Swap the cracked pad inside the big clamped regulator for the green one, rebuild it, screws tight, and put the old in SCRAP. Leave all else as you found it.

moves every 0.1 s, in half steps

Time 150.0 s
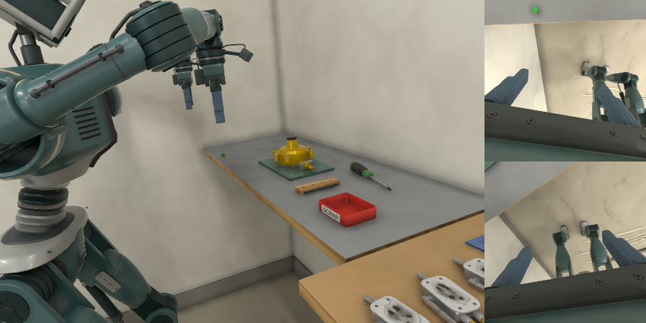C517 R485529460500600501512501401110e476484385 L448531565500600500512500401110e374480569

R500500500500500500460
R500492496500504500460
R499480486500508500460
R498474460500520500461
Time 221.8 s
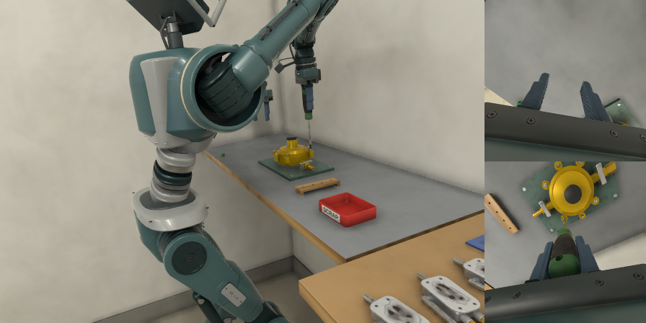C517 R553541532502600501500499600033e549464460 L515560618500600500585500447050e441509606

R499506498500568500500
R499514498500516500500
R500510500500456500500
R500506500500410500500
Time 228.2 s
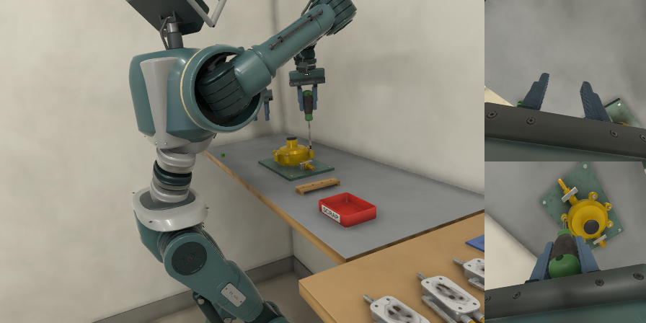C517 R553542532500600502400500504033e557475457 L515560618500600500585500447050e441509606

R500506500498384501500
R500506500500382503500e511524501
R500506497500382503500
R499506498500382503500
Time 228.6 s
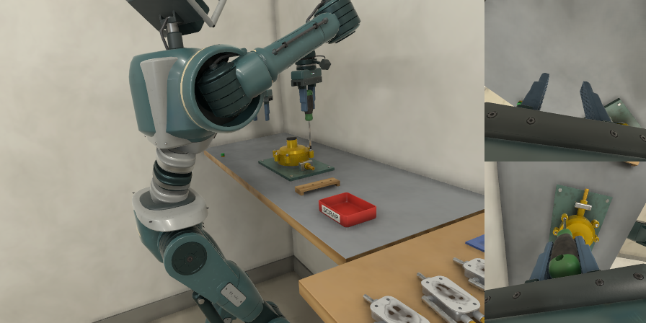C517 R553542532499600500440500420033e559480457 L515560618500600500585500447050e441509606

R499506498498382501500
R500506500498384501500
R502506499498384501500
R502506499500382503500e506516501
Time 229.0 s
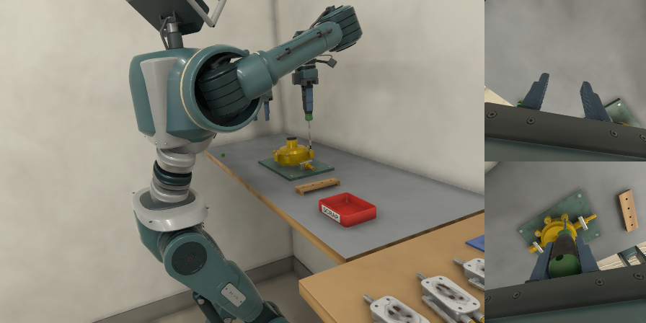C517 R553542532499600499520499402033e561485458 L515560618500600500585500447050e441509606

R502506499498382501500
R500506500498382501500
R502506499498382501500
R502506499498392501500
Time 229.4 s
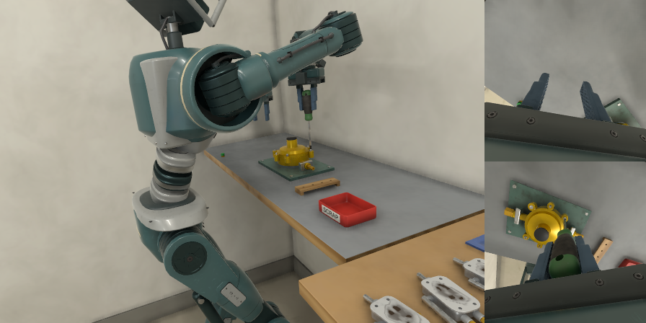C517 R553542532500600498587499451033e562488459 L515560618500600500585500447050e441509606

R502506499500432500500
R502506499500474500500
hold
hold
R500498500500498500500
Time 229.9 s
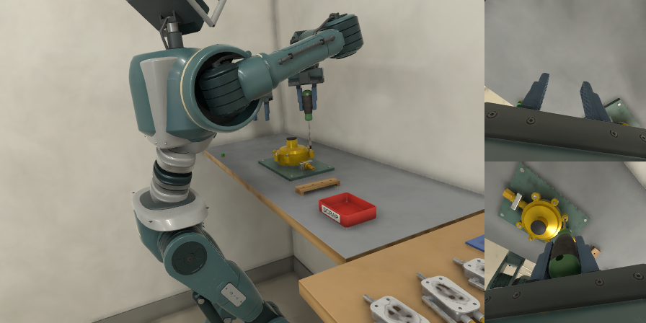C517 R553542532500600498595499469033e562489459 L515560618500600500585500447050e441509606

R500492500500506500500
R500490500500546500500
R500494500500590500500e494482499
R500498500500610500500
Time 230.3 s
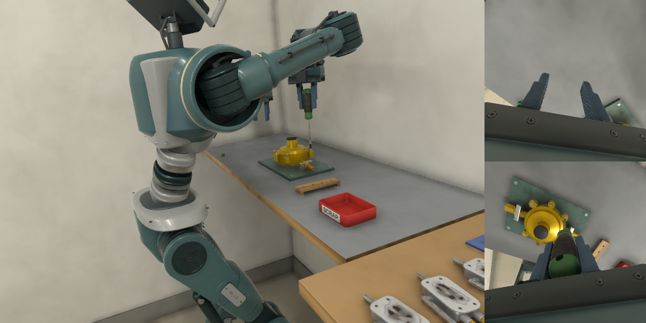C517 R553540532500600498580499439033e562487459 L515560618500600500585500447050e441509606

R500500500500614500500
R500500500502614499500
R500500500502614499500
R500500500500612500500e493478495
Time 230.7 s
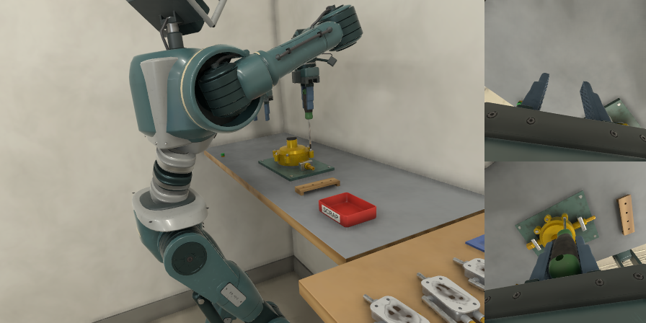C517 R553540532498600499506499400033e561484458 L515560618500600500585500447050e441509606

R500500500500614500500
R500498500500614500500
R500498500500614500500
R501500502502616499500
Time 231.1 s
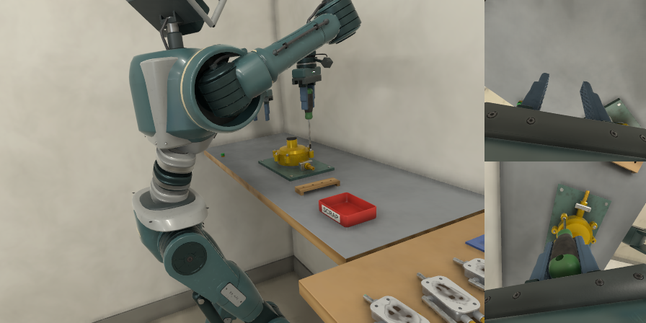C517 R553540532498600501429499429033e559480457 L515560618500600500585500447050e441509606

R500500500500616497500e487472500
R500500500500614500500
R500498500500614500500
R500500500500614500500e481470502
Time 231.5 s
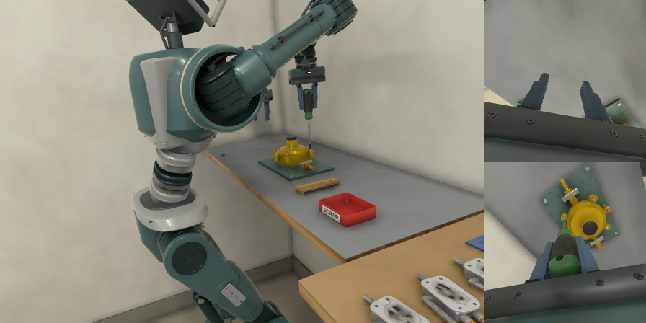C517 R553540532499600502400499507033e557475457 L515560618500600500585500447050e441509606

R500500500500614500500
R500498500502616499500
R500498500502616499500
R502500499500614500500
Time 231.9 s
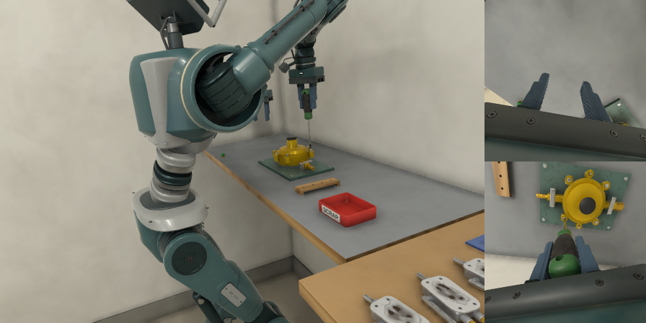C517 R553540532501600502441499581033e552468458 L515560618500600500585500447050e441509606

R502500499500614500500
R500500500499614498500e468470515
R500500500499606498500
R500506500500566500500
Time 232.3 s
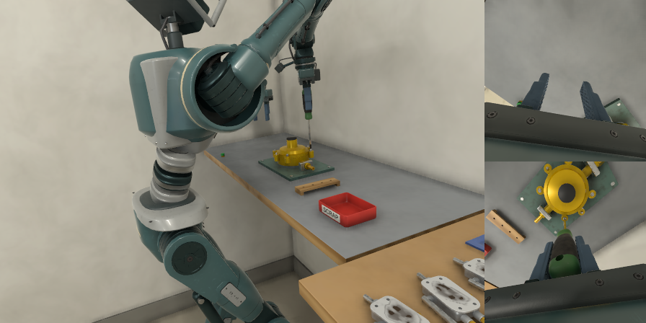C517 R553541532503600500519499598033e547463460 L515560618500600500585500447050e441509606

R500512500500516500500
R500510500500454500500
R500506500500406500500
R501506502500384503500
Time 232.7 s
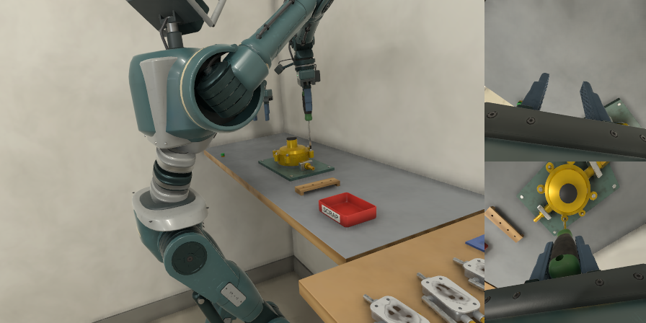C517 R553542532503600501495499600033e549465460 L515560618500600500585500447050e441509606

R501506502500378503500
R500506500501376502500e525528490
R499506498501376502500
R500506500500378500500
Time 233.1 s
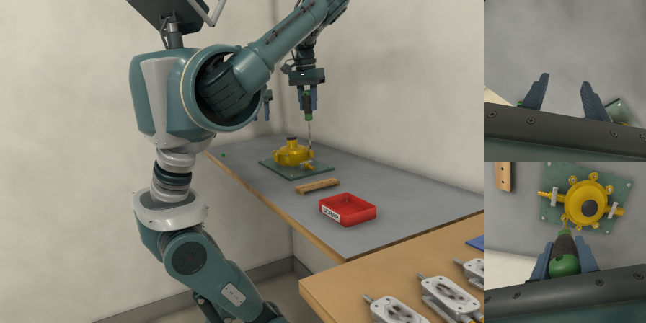C517 R553542532501600502426500567033e554471458 L515560618500600500585500447050e441509606

R500506500498378501500
R500506500500378503500
R500506500500378503500e516528498
R500506500498378501500
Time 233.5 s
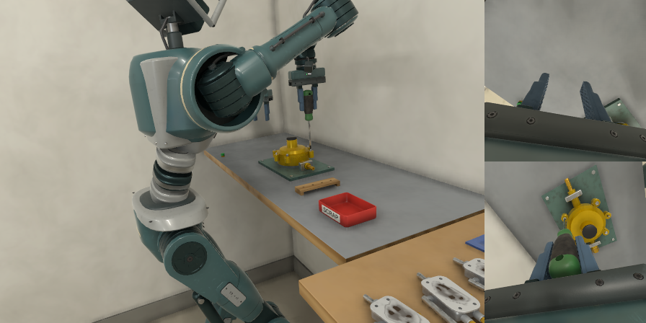C517 R553541533499600502404500473033e558477457 L515560618500600500585500447050e441509606

R499506498498378501500
R500506497500378503500
R500506497500376503500
R500506500498378501500e507522505
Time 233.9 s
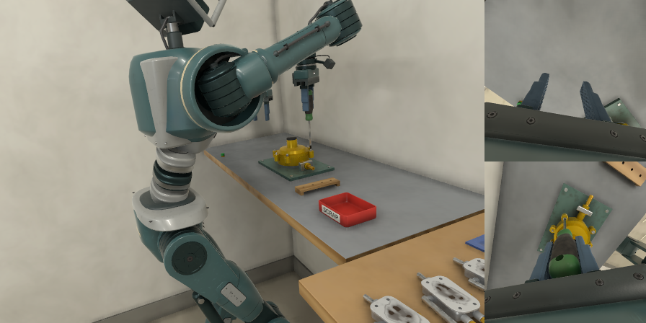C517 R553541532498600500460500408033e560482457 L515560618500600500585500447050e441509606

R500506500498376501500
R500506500498378501500
R502506499498378501500
R502506499498378501500e504516502
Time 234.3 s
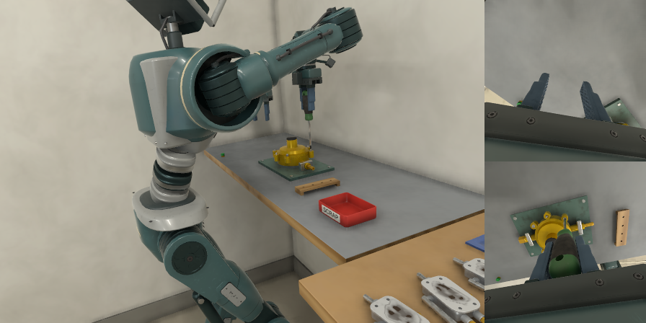C517 R553541532499600498548499412033e561486458 L515560618500600500585500447050e441509606

R502504499498384501500
R502494499500416500500
R500486500500452500500
R500486500500478500500
